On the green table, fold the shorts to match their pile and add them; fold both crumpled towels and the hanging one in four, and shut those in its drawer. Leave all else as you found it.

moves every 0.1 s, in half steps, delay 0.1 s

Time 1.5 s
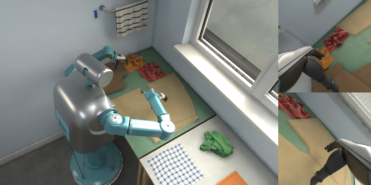C551 R549842496500600500579500562096t515488623i521606624m504606625e551790410 L475831579500600500421500438096t515512623i521394624m504394625e394821562

hold
E505491
E519467
E538434
E556402
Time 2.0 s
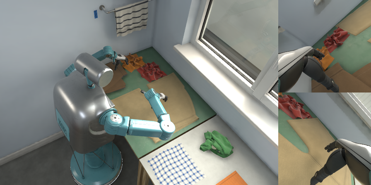C551 R549842496500600500579500562096t515488623i521606624m504606625e551790410 L475831579500600500421500438096t515512623i521394624m504394625e394821562

E569380
E574370
E571376
E559396
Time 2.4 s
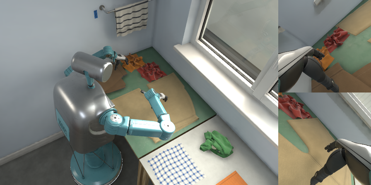C551 R549842496500600500579500562096t515488623i521606624m504606625e551790410 L475831579500600500421500438096t515512623i521394624m504394625e394821562

E541428
hold
hold
hold
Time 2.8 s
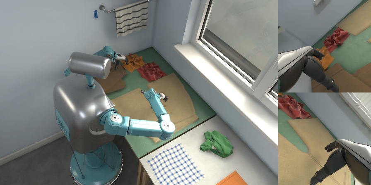C551 R549842496500600500579500562096t515488623i521606624m504606625e551790410 L475831579500600500421500438096t515512623i521394624m504394625e394821562

hold
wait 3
E493503
E474512
E445526
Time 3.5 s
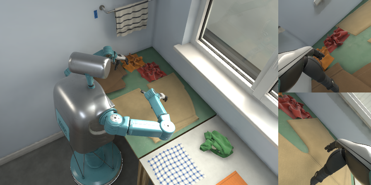C551 R549842496500600500579500562096t515488623i521606624m504606625e551790410 L475831579500600500421500438096t515512623i521394624m504394625e394821562

E412541
E384554
E363563
E353568
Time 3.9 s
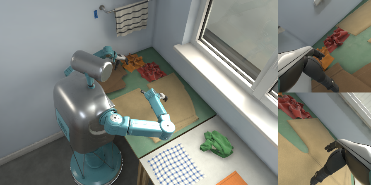C551 R549842496500600500579500562096t515488623i521606624m504606625e551790410 L475831579500600500421500438096t515512623i521394624m504394625e394821562

E352568
E362564
E382555
E410541
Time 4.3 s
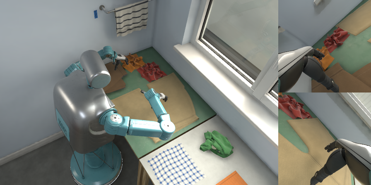C551 R549842496500600500579500562096t515488623i521606624m504606625e551790410 L475831579500600500421500438096t515512623i521394624m504394625e394821562

E445525
hold
hold
hold
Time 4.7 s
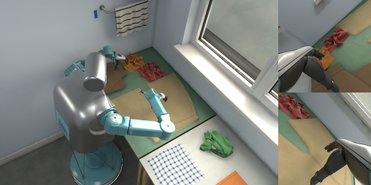C551 R549842496500600500579500562096t515488623i521606624m504606625e551790410 L475831579500600500421500438096t515512623i521394624m504394625e394821562

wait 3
E499500
E487498
E461494
E427488
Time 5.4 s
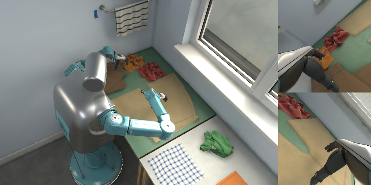C551 R549842496500600500579500562096t515488623i521606624m504606625e551790410 L475831579500600500421500438096t515512623i521394624m504394625e394821562

E396483
E376479
E370478
E380480
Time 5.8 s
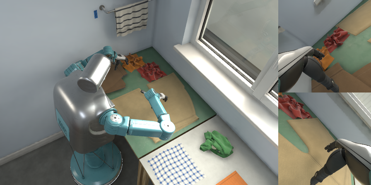C551 R549842496500600500579500562096t515488623i521606624m504606625e551790410 L475831579500600500421500438096t515512623i521394624m504394625e394821562

E404484
E439490
hold
hold
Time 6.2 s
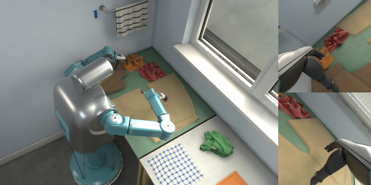C551 R549842496500600500579500562096t515488623i521606624m504606625e551790410 L475831579500600500421500438096t515512623i521394624m504394625e394821562

hold
hold
hold
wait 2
E507500
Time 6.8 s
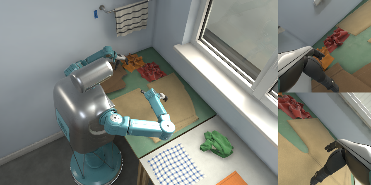C551 R549842496500600500579500562096t515488623i521606624m504606625e551790410 L475831579500600500421500438096t515512623i521394624m504394625e394821562

E521500
E541500
E563500
E586500
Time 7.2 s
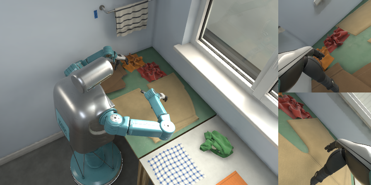C551 R549842496500600500579500562096t515488623i521606624m504606625e551790410 L475831579500600500421500438096t515512623i521394624m504394625e394821562

E607500
E626500
E642500
E656500
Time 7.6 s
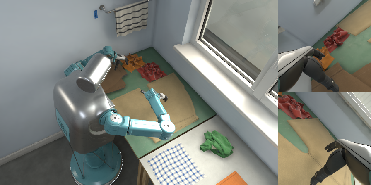C551 R549842496500600500579500562096t515488623i521606624m504606625e551790410 L475831579500600500421500438096t515512623i521394624m504394625e394821562

E667500
E675500
E680500
E681500
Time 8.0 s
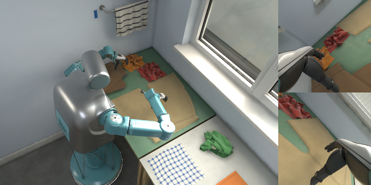C551 R549842496500600500579500562096t515488623i521606624m504606625e551790410 L475831579500600500421500438096t515512623i521394624m504394625e394821562

E680500
E674500
E666500
E654500
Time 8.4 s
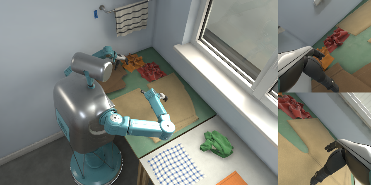C551 R549842496500600500579500562096t515488623i521606624m504606625e551790410 L475831579500600500421500438096t515512623i521394624m504394625e394821562

E639500
E622500
E603500
E582500
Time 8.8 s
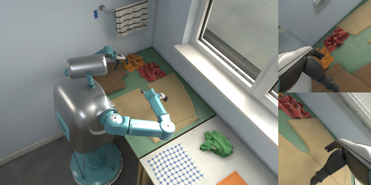C551 R549842496500600500579500562096t515488623i521606624m504606625e551790410 L475831579500600500421500438096t515512623i521394624m504394625e394821562

E559500
E535500
hold
hold
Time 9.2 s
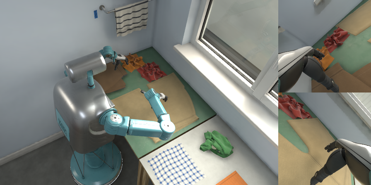C551 R549842496500600500579500562096t515488623i521606624m504606625e551790410 L475831579500600500421500438096t515512623i521394624m504394625e394821562

hold
hold
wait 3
E489501
E468503
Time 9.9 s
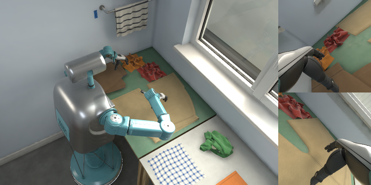C551 R549842496500600500579500562096t515488623i521606624m504606625e551790410 L475831579500600500421500438096t515512623i521394624m504394625e394821562

E438506
E407509
E380512
E360514
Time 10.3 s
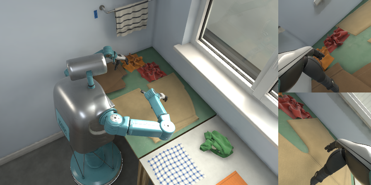C551 R549842496500600500579500562096t515488623i521606624m504606625e551790410 L475831579500600500421500438096t515512623i521394624m504394625e394821562

E348516
E344516
E349515
E363513
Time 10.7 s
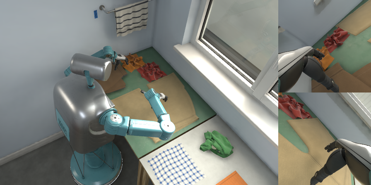C551 R549842496500600500579500562096t515488623i521606624m504606625e551790410 L475831579500600500421500438096t515512623i521394624m504394625e394821562

E386511
E415509
E448506
hold
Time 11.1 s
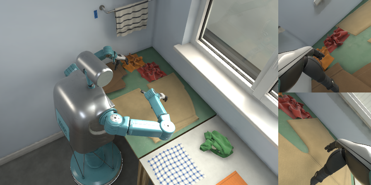C551 R549842496500600500579500562096t515488623i521606624m504606625e551790410 L475831579500600500421500438096t515512623i521394624m504394625e394821562

hold
hold
hold
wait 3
B496499499
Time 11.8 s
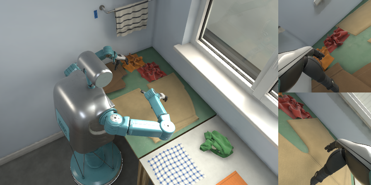C551 R549842496500600500579500562096t515488623i521606624m504606625e551790410 L475831579500600500421500438096t515512623i521394624m504394625e394821562

B487498498
B475497496
B464495494
B455494492
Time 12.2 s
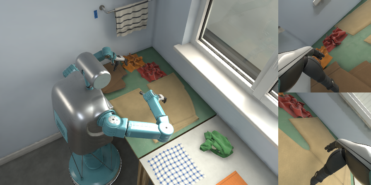C551 R545842489500600500579500561096t515488623i521606624m504606625e544790401 L471831573500600500421500439096t515512623i521394624m504394625e389821556

B448493490
B443492489
B439492489
B436492489
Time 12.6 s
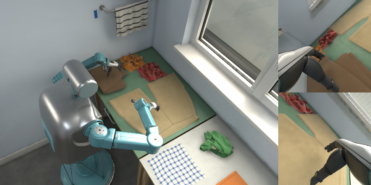C551 R529842468500600500581500558096t515488623i521606624m504606625e524790379 L458831554500600500419500442096t515512623i521394624m504394625e374821539

B436492489
B438492489
B443492490
B448493491
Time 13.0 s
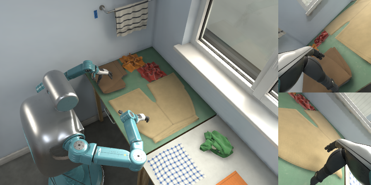C551 R509842444500600500583500556096t515488623i521606624m504606625e502790356 L441831533500600500417500444096t515512623i521394624m504394625e358821520

B455494492
B464495493
B475496495
B485498497
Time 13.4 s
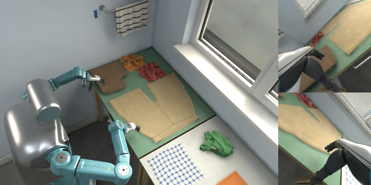C551 R496842429500600500584500554096t515488623i521606624m504606625e489790342 L430831519500600500416500446096t515512623i521394624m504394625e348821510

hold
hold
hold
hold
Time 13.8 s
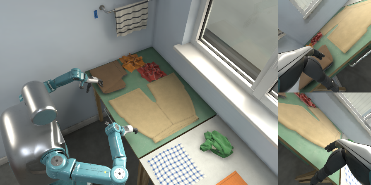C551 R495842427500600500585500553096t515488623i521606624m504606625e488790341 L429831517500600500415500447096t515512623i521394624m504394625e347821509

hold
hold
hold
R512500500t500504501i500497501m500496500 L506500494t500497501i500503501m500504500
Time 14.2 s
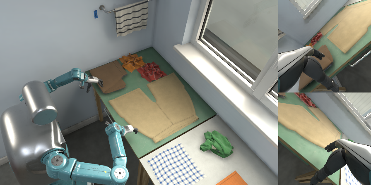C551 R495842427500600500585500553096t515488623i521606624m504606625e488790341 L429831517500600500415500447096t515512623i521394624m504394625e347821509

R523500500t500509501i500491501m500491500 L513500489t500491501i500509501m500509500
R538500500t500510501i500489501m500488500 L524502484t500488501i500511501m500512500
R547500500t500513500i500488500m500488500 L529504480t500489500i500512500m500512500
R554500500t500512500i500489500m500488500 L531508479t500489500i500511500m500512500
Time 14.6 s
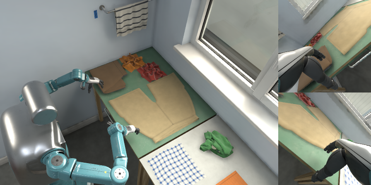C551 R501842427500600500585500553083t515498624i521595626m504596625e488789341 L433831515500600500415500447082t515502625i521405626m504404625e352822508

R557500500t500512500i500489500m500488500 L533510480t500488500i500511500m500512500
R558500501t500511500i500489500m500488500 L536512480t500487500i500511500m500512500
R558500501t500505500i500496500m500495500 L536514480t500495500i500502500m500501500
R556500501t500504500i500496500m500496500 L535516484t500487499i500507499m500503499
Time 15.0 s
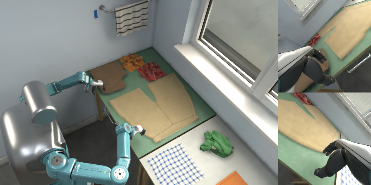C551 R513842428500600500585500553055t515512624i521581626m504581625e488789341 L440833510500600500415500447054t515488624i521419626m504419625e359824506

R556498501t500501500i500499500m500499500 L534518486t500498500i500503500m500503500
R554498500t500507499i500494499m500497499 L534518486t500494500i500506500
R554500500t500499500i500499500m500499500 L535520489t501486498i500511499m500508499
R554502500t500506500i500495500m500497500 L535520489t500502500i500499500m500501500
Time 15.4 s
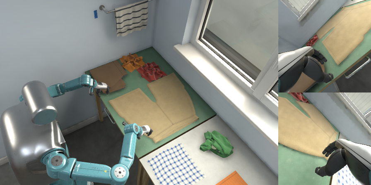C551 R524842428500600500585500553047t515516624i521577625m504579625e488788343 L447837507500600500415500447044t515481624i521424625m504421625e365825504

R555502498t500499500i500501500m500500501 L534522490
R552510499 L535526493
R551518501m500501500 L534530495
R548524499 L532532498
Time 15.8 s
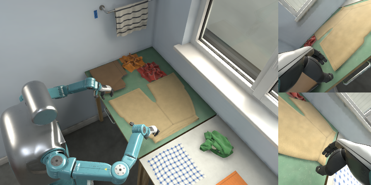C551 R536844428500600500585500553047t515516624i521578625m504578626e488788347 L455842506500600500415500447046t515483624i521422625m504422625e370827501

R542524500 L531530500
R533522499 L526526500
R524518499 L519520500
R514510499 L509512501
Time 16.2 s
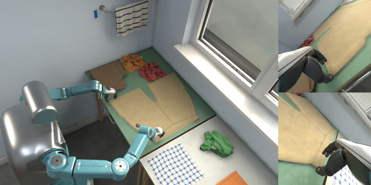C551 R544848428500600500585500553048t515516624i521578625m504578625e488790352 L461848506500600500415500447047t515484624i521422625m504422625e373828498

hold
hold
hold
hold
R500504500 L500504500
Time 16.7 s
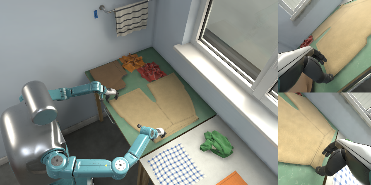C551 R545849428500600500585500553048t515516624i521578625m504578625e488790352 L462849506500600500415500447047t515484624i521422625m504422625e373828498

R500508500 L500508500
R499514502 L500514500
R499520502 L500518500
R501522503 L500522500
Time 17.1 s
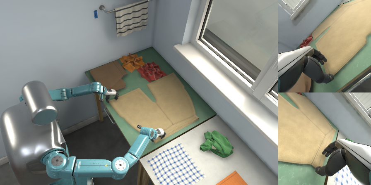C551 R545852428500600500585500553048t515516624i521578625m504578625e488792353 L461852506500600500415500447047t515484624i521422625m504422625e372828498

R501520503 L500520500
R499516502 L502516501
R498514499 L500514500
R500514500
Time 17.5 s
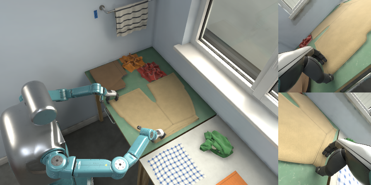C551 R545854428501600501585499553047t515516624i521578625m504578625e487793354 L462854506501600500415501447046t515484624i521422625m504423625e371829497

Ri500501501 Lm500498501
R497514501
Ri500502501
R498514499i501503500m500502501
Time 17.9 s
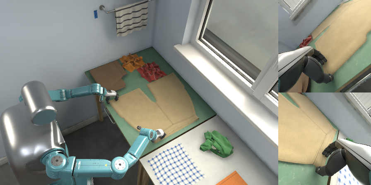C551 R545854429501600501585498553047t515516624i521577626m504578625e487793354 L462854506502600501415502447046t515484624i521422625m504423625e371829497

Rt500505500i501495500m500496500 Lt500495500i500504500m500504500
hold
Ri500495500 Li500505500
Rt500504500i500495500m500496500 Lt500496500i500505500m500504500
Ri500495500m500496500 Lt500496500
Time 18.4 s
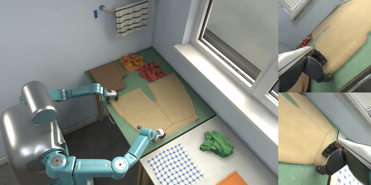C551 R546854429501600501585498553040t515520624i521574625m504575625e487793354 L462854506502600501415502447040t515481624i521425625m504425625e371829497

Rt500503500i500495500 Lt500496500i500505500m500504501
Rt500503500i500494500m500496500 Lt500496500i500505500m500504501
Rt500504500m500496500 Lt500496500m500504500
Ri500497499m500496500 Lt500496500i500505500m500505500
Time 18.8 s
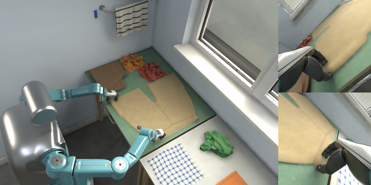C551 R545854429501600501585498553034t515523624i521571626m504571625e487793354 L462854506502600501415502447033t515477625i521428625m504429625e371829497

Rt500504500i500500499m500496500 Lt500495500i500505500m500505500
Rt500504500m500496500 Lt500495500i500505500m500505500
Rt500504500m500496500 Lt500495500i500506500m500505500
Rt500504500i500502500m500501500 Lt500495500i500506500m500505500
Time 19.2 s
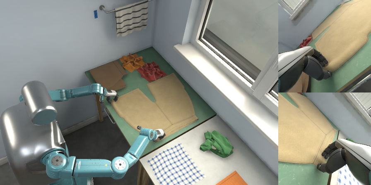C551 R545854429501600501585498553028t515527624i521570625m504569625e487793354 L462854506502600501415502447024t515472625i521432626m504433625e371829497

Rt500504500i500502501 Lt500496500i500506500m500505500
Rt500504500 Lt500495500i500507500m500505500
Rt500504500i500502501m500501501 Lt500495500i500507500m500505500
Rt500504500m500501501 Lt500495500i500502500m500505500
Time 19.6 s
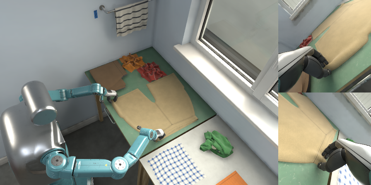C551 R545854429501600501585499553025t516530624i521571625m504570625e487793354 L462854506502600501415502447014t516467625i521437626m504438626e371829497

Rt499504500 Lt500495500i500501499m500506500
Rt499504500 Lt499494500i500500499m500506500
Rt499505499 Lt499494499m500501499
Rt500505499 Lt500492499
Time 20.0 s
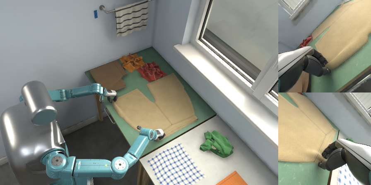C551 R545854429501600501585499553022t515534625i521571625m504570625e487793354 L462854506502600501415502447008t515463625i521438626m504441626e372829497

Li500501500m500502499
Rt500503500 Lt501487495i500508497m500506498
Lt502477490i499515495m500509497
Rt500503500 Lt503471485i499519492m501511495
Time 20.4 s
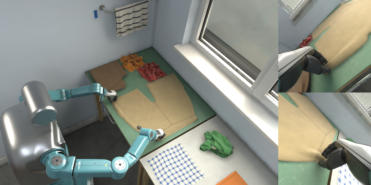C551 R545854429501600501585499553018t515538624i521571625m504570625e487793354 L462854506501600500415501447003t515458625i521439625m504442625e371829497

Rt500504500 Li499516494
Lt503474487
Rt500504500
Rt499506499
